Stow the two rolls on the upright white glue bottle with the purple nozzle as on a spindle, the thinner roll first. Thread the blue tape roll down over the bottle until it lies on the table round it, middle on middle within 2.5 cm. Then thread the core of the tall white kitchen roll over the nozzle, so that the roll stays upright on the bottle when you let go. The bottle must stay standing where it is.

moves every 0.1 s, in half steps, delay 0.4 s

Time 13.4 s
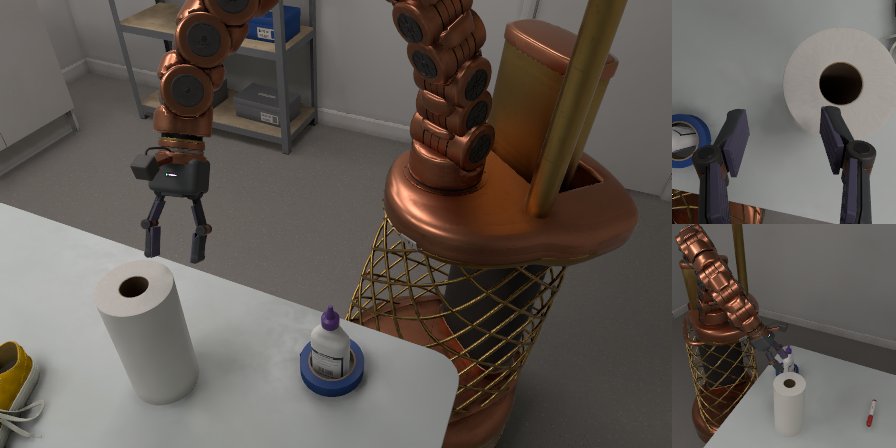C541 R445630386489583445402501520056e489546457

hold
R496508485
R491516470
R490526462
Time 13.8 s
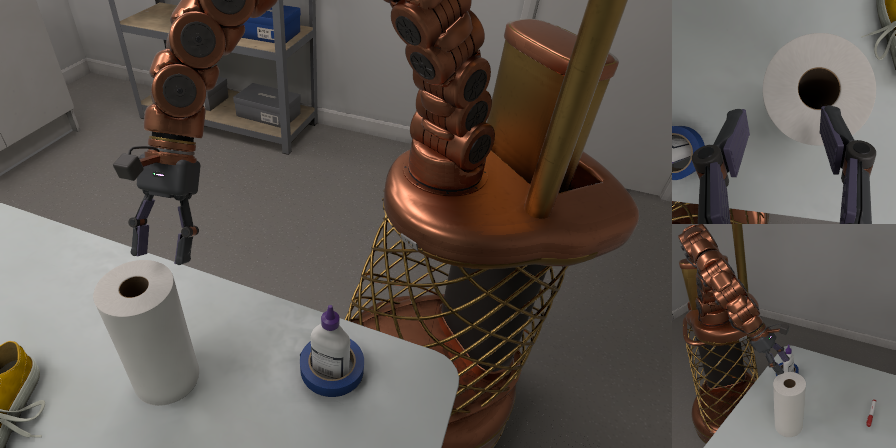C541 R442630386486583446403500526056e489546454

R492530464
R496534477
R497530491
R500524498
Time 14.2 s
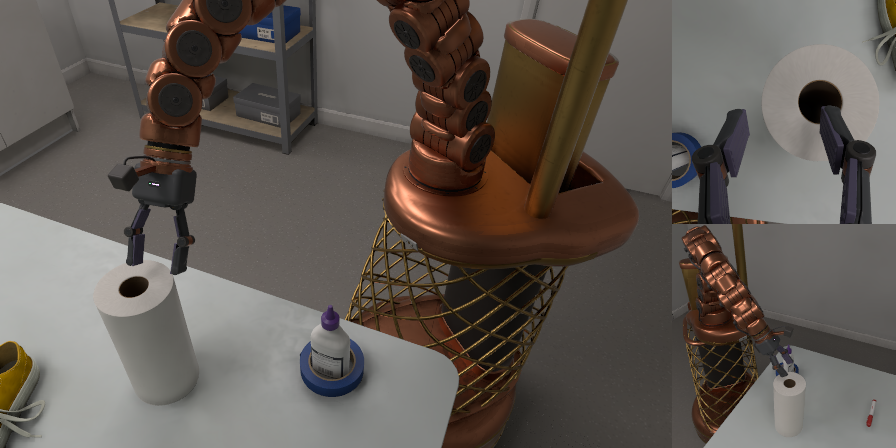C541 R441632381485583446403500526056e488547451

R502520498
R502512500
hold
hold
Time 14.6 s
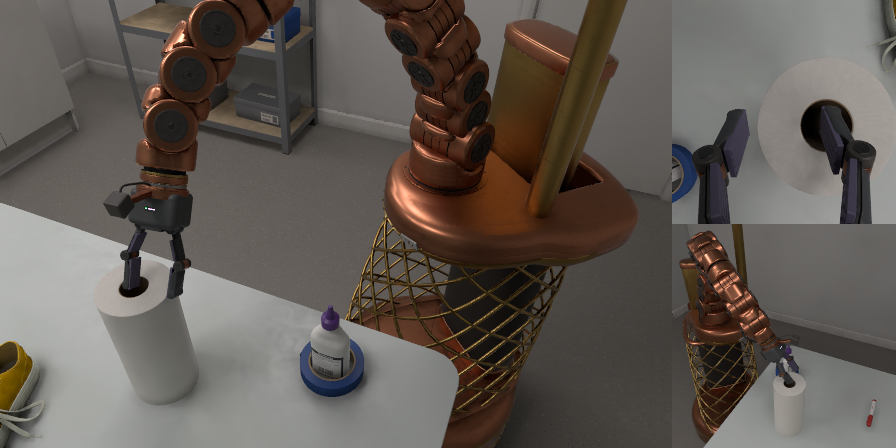C541 R440638377485583446403500526056e485552446

R500498500500500500472
hold
hold
hold
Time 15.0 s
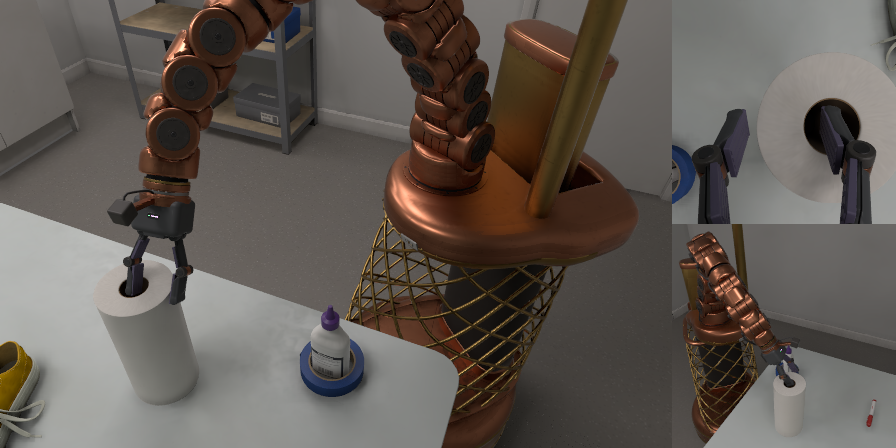C541 R440641377485583446403500526056e484553445

hold
hold
hold
hold
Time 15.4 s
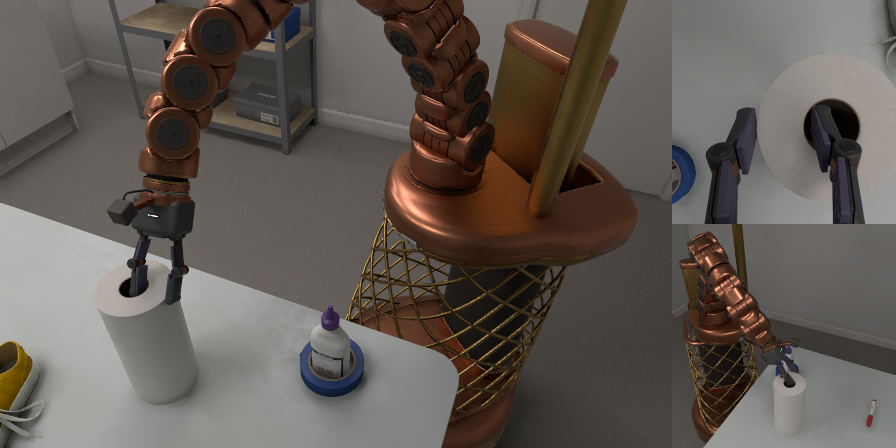C541 R440640377485583446403500526041e484553445

hold
hold
hold
hold
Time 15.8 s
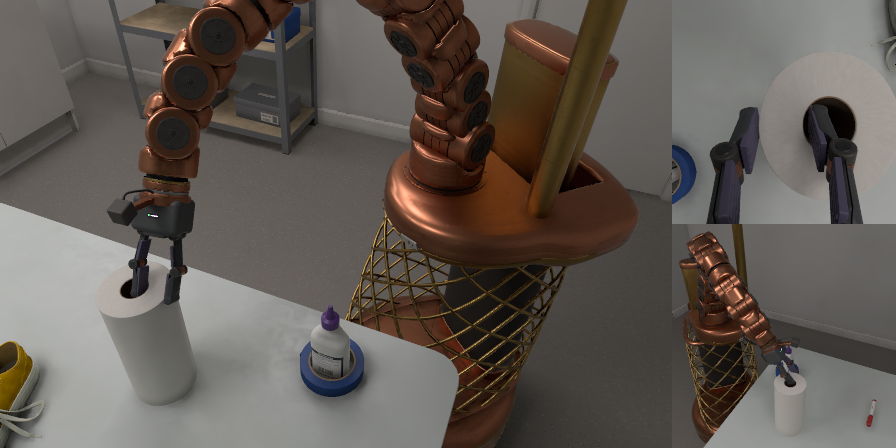C541 R440640377486583446403500526038e484553445

R500502502500500500490
hold
hold
hold
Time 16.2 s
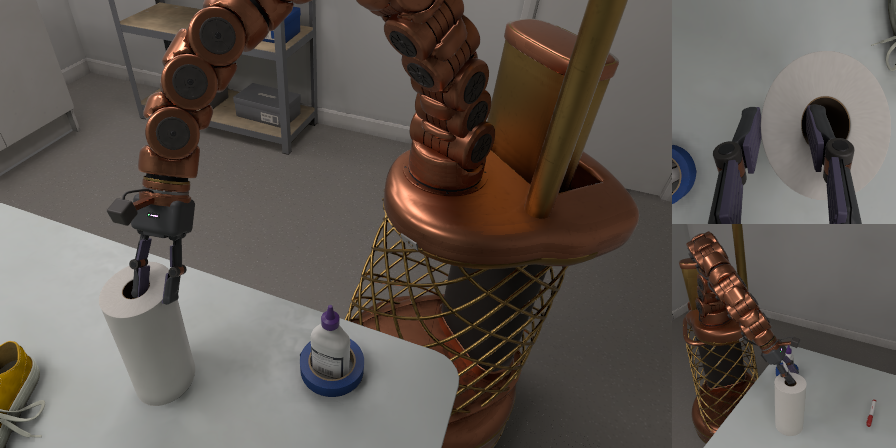C541 R440640377486583446403500526035e484553445

hold
hold
R500480500
R506454499
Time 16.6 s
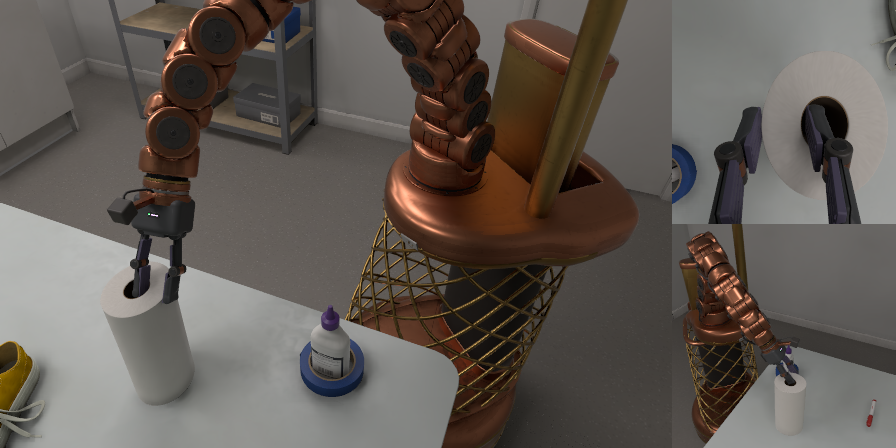C541 R440640377486583446403500526034e484553446

R522430500500502502500
R536418500
R544412502500502500500
R546410502e556444516
R553412501e558446518
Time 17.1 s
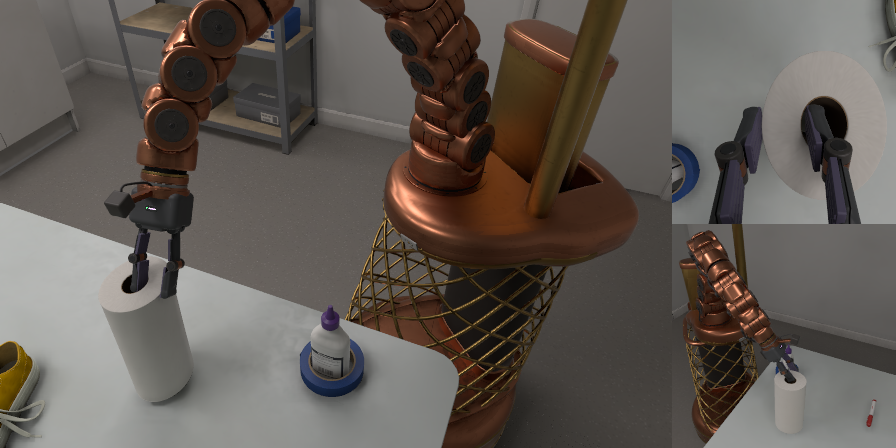C541 R441636377486583446403500526033e486550446

R555414501500502500500e562448515
R561418500e569450512
R571428500
R581436502500502500500
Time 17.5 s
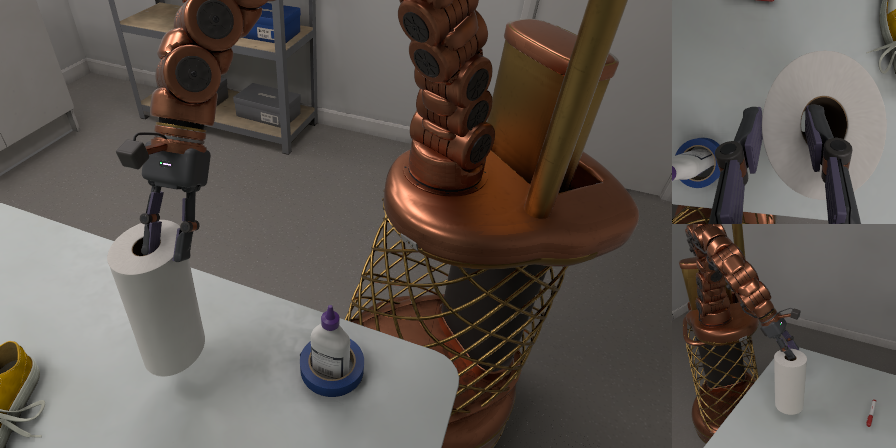C541 R450617378484583447404500528033e498538448

R587448501
R593462500498502500500
R599478501
R601490501
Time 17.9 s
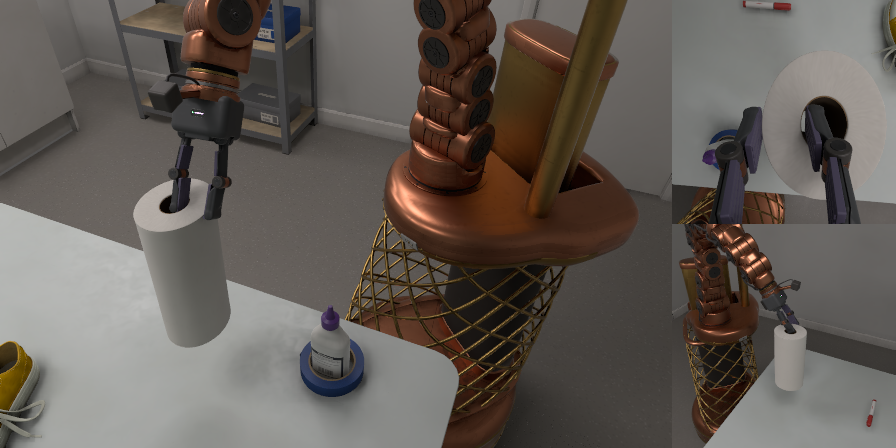C541 R463600378483583447404500529033e514527451

R601496501500502498500
R599500503
R591500501e573496513
R571500500502500500500e555498511
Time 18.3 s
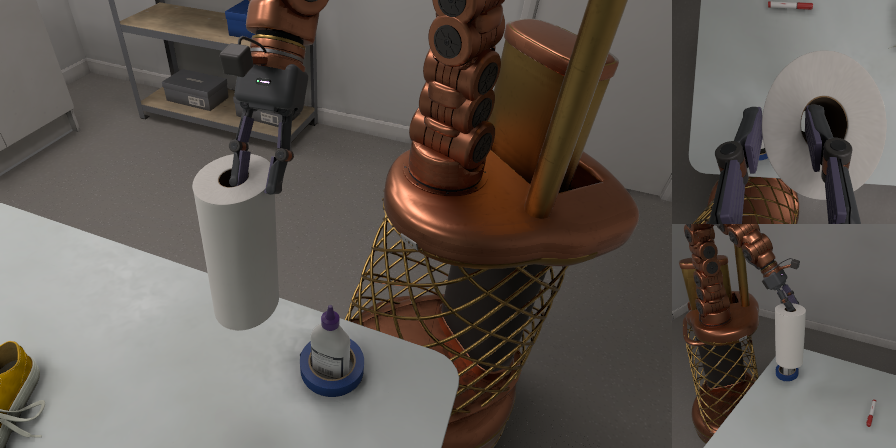C541 R483592378482583447405500532033e533520454

R551502501e539500507
R524500500e520500503
hold
hold
